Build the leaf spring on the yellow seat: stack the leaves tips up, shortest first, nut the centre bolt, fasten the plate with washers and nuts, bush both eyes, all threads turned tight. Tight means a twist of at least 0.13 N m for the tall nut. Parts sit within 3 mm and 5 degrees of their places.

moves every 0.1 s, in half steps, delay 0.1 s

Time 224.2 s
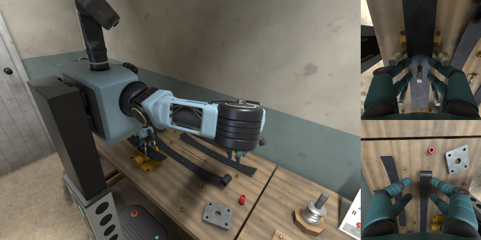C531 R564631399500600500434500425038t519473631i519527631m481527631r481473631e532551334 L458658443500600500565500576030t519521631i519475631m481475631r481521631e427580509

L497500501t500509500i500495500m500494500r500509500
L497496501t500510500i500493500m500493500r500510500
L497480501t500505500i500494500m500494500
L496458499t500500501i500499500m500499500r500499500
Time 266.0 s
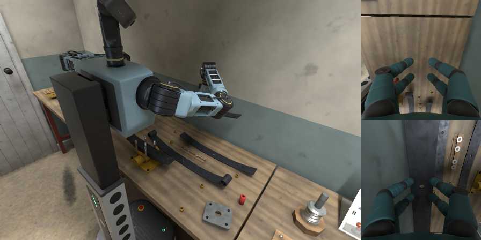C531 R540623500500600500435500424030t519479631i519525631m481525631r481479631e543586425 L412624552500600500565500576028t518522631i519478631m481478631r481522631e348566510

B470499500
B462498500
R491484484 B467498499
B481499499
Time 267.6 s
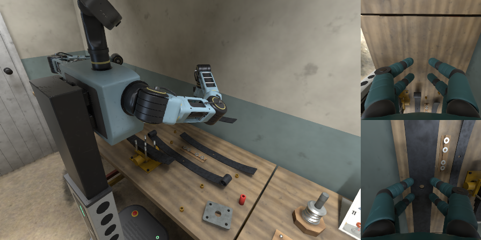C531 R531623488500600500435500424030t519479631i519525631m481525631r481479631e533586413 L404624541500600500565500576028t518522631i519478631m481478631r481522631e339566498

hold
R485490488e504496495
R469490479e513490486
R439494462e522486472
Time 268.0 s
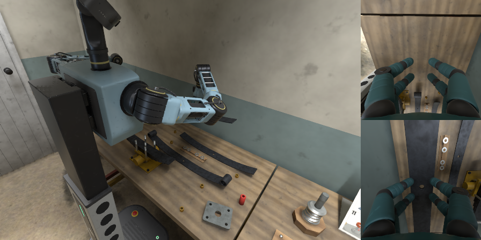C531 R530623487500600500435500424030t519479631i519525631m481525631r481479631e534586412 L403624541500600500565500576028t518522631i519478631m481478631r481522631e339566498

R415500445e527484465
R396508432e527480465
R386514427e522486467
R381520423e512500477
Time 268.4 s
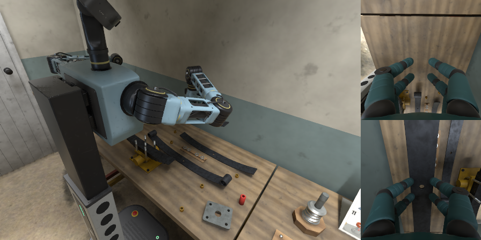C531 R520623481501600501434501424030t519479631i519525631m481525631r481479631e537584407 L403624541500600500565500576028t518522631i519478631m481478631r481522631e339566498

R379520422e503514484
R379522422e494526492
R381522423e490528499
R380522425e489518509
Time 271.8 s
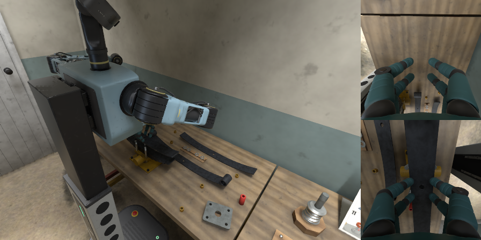C531 R457641443500600500435500424030t519479631i519525631m481525631r481479631e528593415 L403624541500600500565500576028t518522631i519478631m481478631r481522631e339566499

R504506499
R503508499
R501508498
R501508498
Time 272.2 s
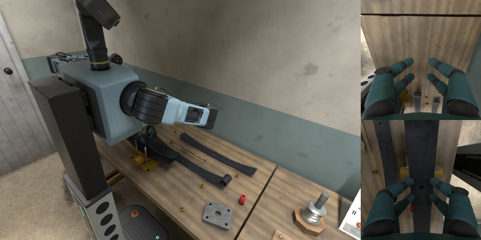C531 R458643443500600500434500425030t519479631i519525631m481525631r481479631e528594414 L403624541500600500565500576028t518522631i519478631m481478631r481522631e339566499

R501508498
R501508496
R501510496
R501510496
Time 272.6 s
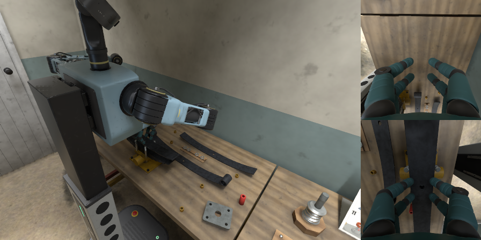C531 R458645443500600500434500425030t519479631i519525631m481525631r481479631e528595414 L403624541500600500565500576028t518522631i519478631m481478631r481522631e339566499

R501508498
R501508498
R501508498
R501510498
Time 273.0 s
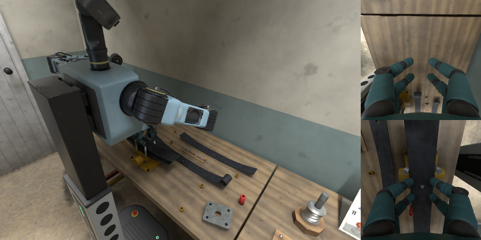C531 R458647443500600500434500425030t519479631i519525631m481525631r481479631e528595413 L403624541500600500565500576028t518522631i519478631m481478631r481522631e339566499

R501510498
R501510498
R501508498
R501508496
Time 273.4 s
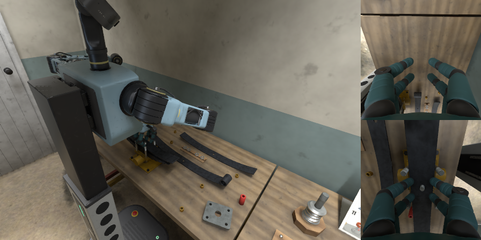C531 R458650443500600500434500425030t519479631i519525631m481525631r481479631e528596412 L403624541500600500565500576028t518522631i519478631m481478631r481522631e339566499

R501508496
R501510496
R501510498
R501506498
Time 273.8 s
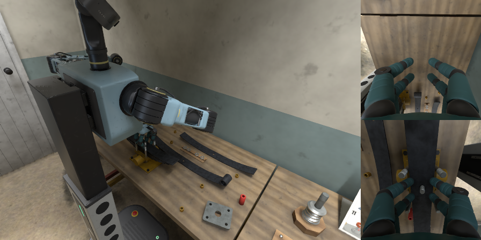C531 R458652443500600500434500425030t519479631i519525631m481525631r481479631e528597412 L403624541500600500565500576028t518522631i519478631m481478631r481522631e339566499

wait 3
R501508498t500528486i500457477m500458477r500540476
R501506498t500519492i500468486m500468486r500529486
Rt500503498i500489496m500489496r500508496
R501504498t500493500i500503500m500503500r500493500
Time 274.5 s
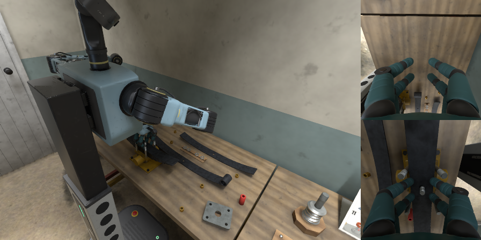C531 R458653443500600500434500425030t519479631i519525631m481525631r481479631e527597412 L403624541500600500565500576028t518522631i519478631m481478631r481522631e339566499

R501502498t500491500i500505500m500505500r500491500
R501498498t500490501i500506500m500506500r500490500
R501484498i500506501m500506501r500490501
R501464496t500499500i500501500m500501500r500499500
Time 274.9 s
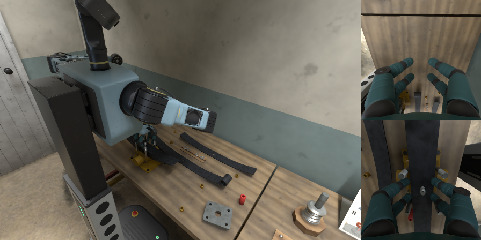C531 R458653443500600500434500425042t519470631i519528631m481528631r481471631e527597412 L403624541500600500565500576028t518522631i519478631m481478631r481522631e339566499

R509438499t500507499i500491499m500491499r500510499
R523420500t500516497i500477494m500477494r500524494
R556428509t500504499i500494499m500494499r500506499
R592446517t500498501i500505501m500505501r500496501
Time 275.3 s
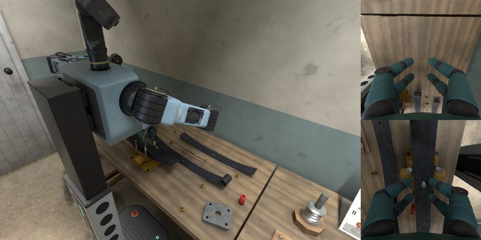C531 R460644444500600500434500425023t519479630i519518629m481518629r481482629e529595412 L403624541500600500565500576028t518522631i519478631m481478631r481522631e339566499

R619472522t500493502r500489503
R631492524
R634508523
R634520521
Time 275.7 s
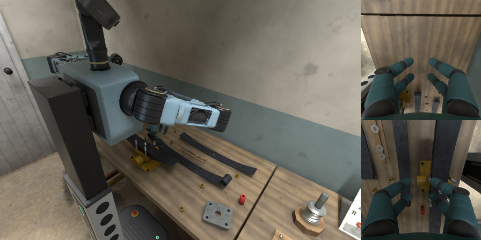C531 R475639447499600500434500425036t519473631i519526631m481526631r481474631e538588403 L403624541500600500565500576028t518522631i519478631m481478631r481522631e339566499

R633528519501498498500
R632536516
R631544514
R628550510
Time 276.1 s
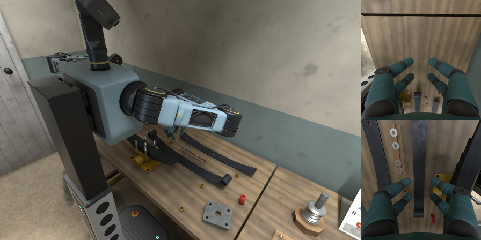C531 R499644451499600499435499424038t519473631i519527631m481527631r481473631e543585391 L403624541500600500565500576028t518522631i519478631m481478631r481522631e339566498

R626558510
R623562506
R621568506e503498478
R620570503e500502487
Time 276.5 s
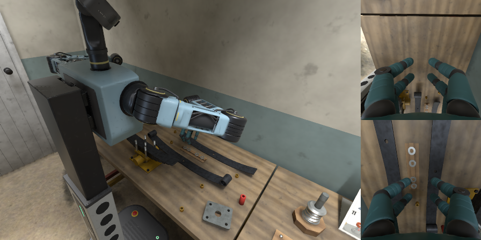C531 R519653453499600499435499424038t519473631i519527631m481527631r481473631e545584383 L403624541500600500565500576028t518522631i519478631m481478631r481522631e339566498

R618572503
R617572505
R613568505
R606562505
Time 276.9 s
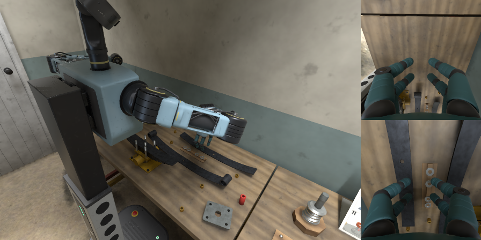C531 R535663454499600499435499424038t519473631i519527631m481527631r481473631e545585382 L403624541500600500565500576028t518522631i519478631m481478631r481522631e339565498

R589548505
R568534505
R542520502503498499500
hold
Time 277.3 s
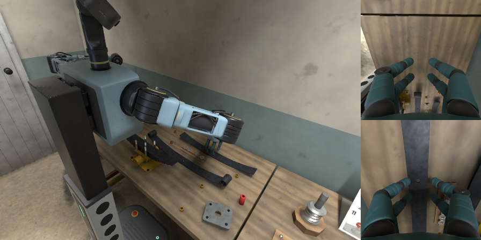C531 R552672455499600499435499424038t519473631i519527631m481527631r481473631e543588385 L403624541500600500565500576028t518522631i519478631m481478631r481522631e339565498

hold
R500500500501500498500
hold
hold
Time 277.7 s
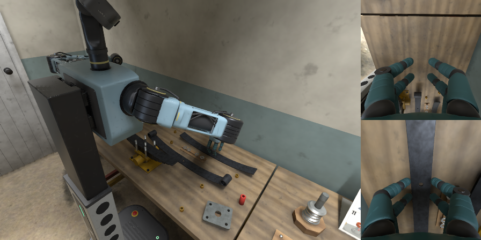C531 R554673456500600500436500424038t519473631i519527631m481527631r481473631e543588385 L403624541500600500565500576028t518522631i519478631m481478631r481522631e339565498

hold
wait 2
R498512499
R496526501500502500500
R496536501
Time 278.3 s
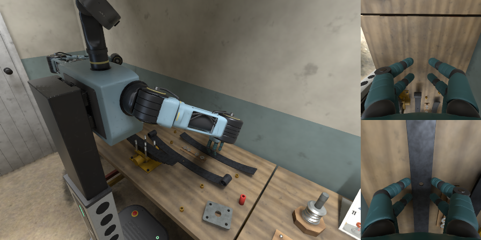C531 R553673456500600500435500424038t519473631i519527631m481527631r481473631e543588386 L403624541500600500565500576028t518522631i519478631m481478631r481522631e339565498

R496534499
R496524499
hold
R499508497
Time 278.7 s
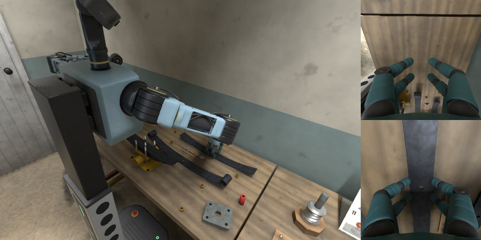C531 R553678456500600500435500424038t519473631i519527631m481527631r481473631e542591388 L403624541500600500565500576028t518522631i519478631m481478631r481522631e339565498

Rt500505500i500495500m500496500r500505500
hold
Rt500505500
Rt500506500i500495500m500496500r500506500
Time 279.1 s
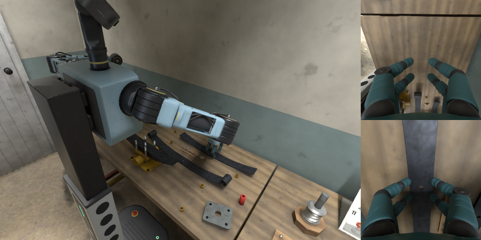C531 R553678456500600500435500424035t519475631i519526631m481526631r481474631e542591388 L403624540500600500566500576028t518522631i519478631m481478631r481522631e339565499

R499508496t500506500i500495500m500496500r500506500
Ri500500501m500496500
Rt500501500m500501500r500506500
Rt500507498i500490497m500491498r500509497
Rt500518493i500474490m500475491r500525489
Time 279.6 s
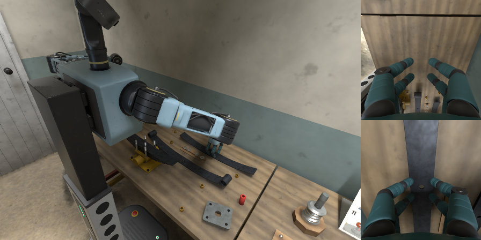C531 R553678457501600500435501424031t519478632i519525632m481525631r481478632e542591388 L403624541500600500565500576028t518522631i519478631m481478631r481522631e339565499

Rt500527487i500460479m500461480r500538478
Rt500529485i500457476m500458477r500541475
R498510495
R498512495
R498510495
hold
R498508495
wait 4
R498504495
R498500495
R498494495
R492480493
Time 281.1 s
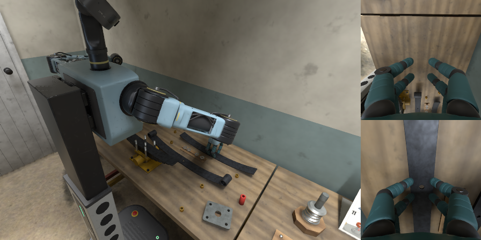C531 R553678457500600500435500424030t519478631i519525631m481525631r481479631e542591388 L403624541500600500565500576028t518522631i519478631m481478631r481522631e339565499

R481462493
R456438491
R429420490
R403408486
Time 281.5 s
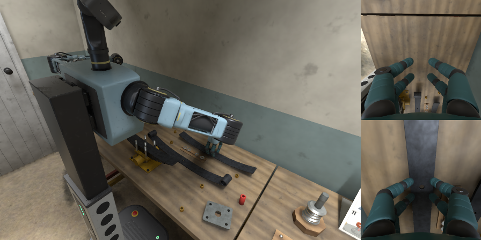C531 R551675456500600500435500424030t519479631i519525631m481525631r481479631e543589385 L404624541500600500565500576028t518522631i519478631m481478631r481522631e339566498

R387408484
R377414483499500502500
R375422482
R373424481
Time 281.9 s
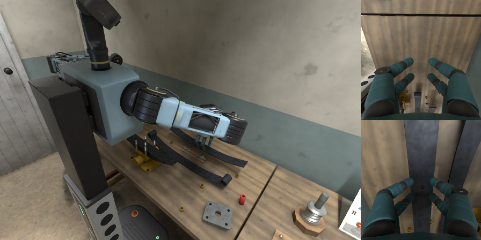C531 R535662454501600501435501424030t519479631i519525631m481525631r481479631e545585380 L403624541500600500565500576028t518522631i519478631m481478631r481522631e339566498

R371426481499500502500
R371428481e501492528
R370430478e496494541
R370432478e495494551
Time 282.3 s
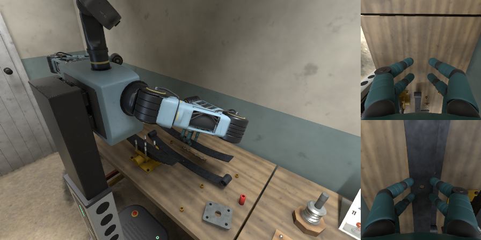C531 R515651451501600501434501425030t519479631i519525631m481525631r481479631e545584382 L403624541500600500565500576028t518522631i519478631m481478631r481522631e339566498

R367434479
R367438479
R367446479
R370458478
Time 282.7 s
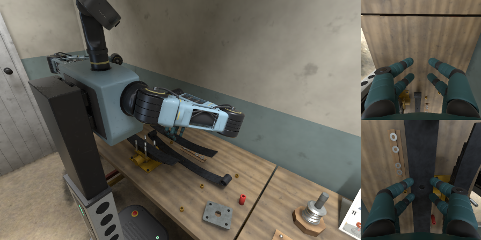C531 R494641448501600500434501425030t519479631i519525632m481525631r481479631e544583390 L403624541500600500565500576028t518522631i519478631m481478631r481522631e339566498

R376472480
R388486480499500502500
R400496482
R417504484
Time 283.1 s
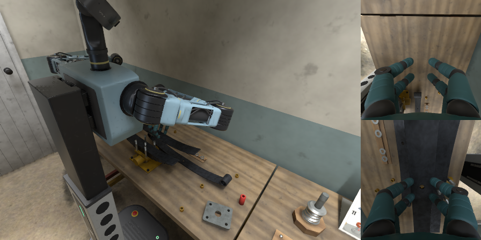C531 R474637445501600500434501425030t519479631i519525632m481525631r481479631e538587404 L403624541500600500565500576028t518522631i519478631m481478631r481522631e339566498

R431508487
R448508491
R461506491
R473502493
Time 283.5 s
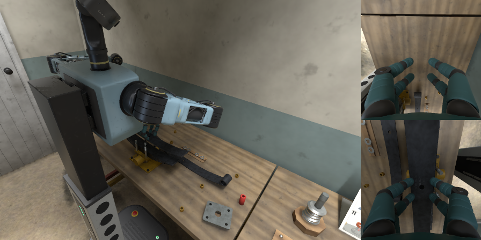C531 R462639443500600500434500425030t519479631i519525632m481525631r481479631e531591412 L403624541500600500565500576028t518522631i519478631m481478631r481522631e339566499

R481500493
R485498495
R489498496
R493496495
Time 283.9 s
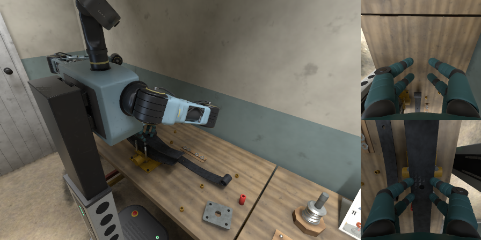C531 R459640443500600500434500425030t519479631i519525632m481525631r481479631e529592415 L403624541500600500565500576028t518522631i519478631m481478631r481522631e339566499

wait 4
R499494497
hold
hold
hold
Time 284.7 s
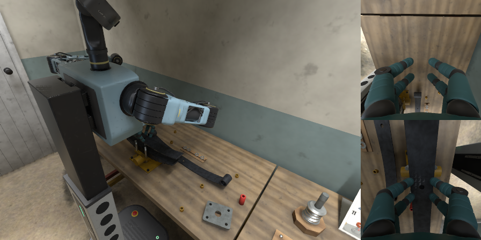C531 R457640443500600500434500425030t519479631i519525632m481525631r481479631e528592415 L403624541500600500565500576028t518522631i519478631m481478631r481522631e339566499

hold
R501496498
R501502498500498500500
R501506498
R501508498
R501508498
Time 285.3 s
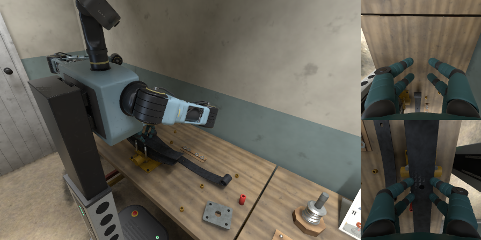C531 R457641443500600500434500425030t519479631i519525632m481525631r481479631e528593415 L403624541500600500565500576028t518522631i519478631m481478631r481522631e339566499

R501508498
R501508496
R499508496
R499508496
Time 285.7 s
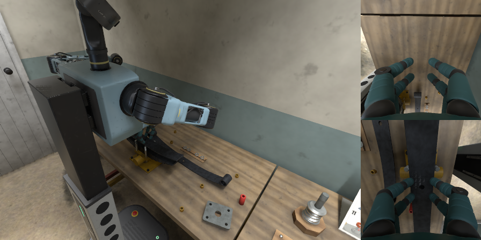C531 R458644443500600500434500424030t519479631i519525632m481525631r481479631e528593414 L403624541500600500565500576028t518522631i519478631m481478631r481522631e339566499

R499508497
R501508498
R501508496
R501508496
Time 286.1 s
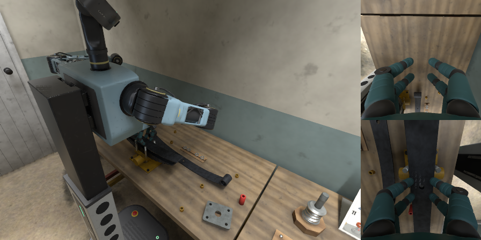C531 R457646443500600500434500424030t519479631i519525632m481525631r481479631e528594414 L403624541500600500565500576028t518522631i519478631m481478631r481522631e339566499

R499508496
R499506497
R499508497
R499508497
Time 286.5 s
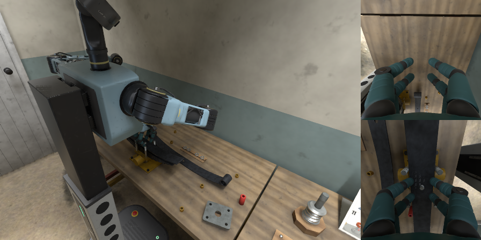C531 R458649443500600500434500424030t519479631i519525632m481525631r481479631e528595413 L403624541500600500565500576028t518522631i519478631m481478631r481522631e339566499

R501508496
R501508496
R501506498
hold
